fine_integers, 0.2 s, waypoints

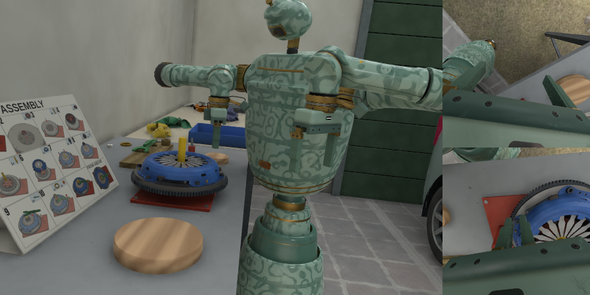R 333 -58 136, 0 1 -100, 54 84 1, 15. L 374 363 191, 1 1 -100, 100 3 1, 110. Base. Camera 996 839 386, -59 -77 -23, -80 59 9
33349,-5823,13596,-8886,-30110,-128,1455,37395,36268,19139,-21850,-22561,-163,11000,0,0,0

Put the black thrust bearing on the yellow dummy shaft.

33371,-5835,13899,-9019,-30074,-139,1455,37377,36304,19141,-21848,-22559,-167,11000,14,11,3
